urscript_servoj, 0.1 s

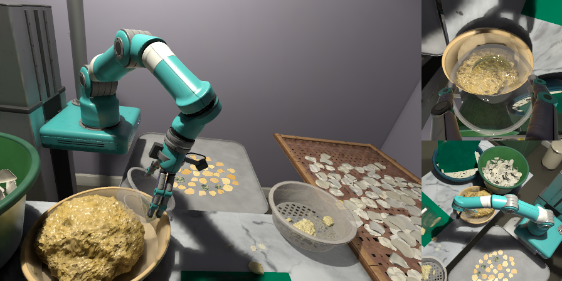R joints 52 52 56 -49 97 -1, 296 -425 184, -35 -9 -93, 25 -97 0, 106, tips 0 -65 121, 10 63 122, -10 65 121. Torso joints 500. Camera 333 -851 552, 15 87 -46, 98 -9 16
servoj([0.9083, 0.9141, 0.9761, -0.8580, 1.6968, -0.0240])
rq_move(0)
set_thumb([0.000, -0.065, 0.121])
set_index([0.010, 0.063, 0.122])
set_middle([-0.010, 0.065, 0.121])
set_torso([0.500])

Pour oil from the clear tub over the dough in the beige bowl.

servoj([0.9174, 0.9049, 1.0414, -0.9976, 1.6842, -0.0280])
rq_move(14)
set_thumb([0.000, -0.057, 0.124])
set_index([0.010, 0.055, 0.125])
set_middle([-0.010, 0.059, 0.124])
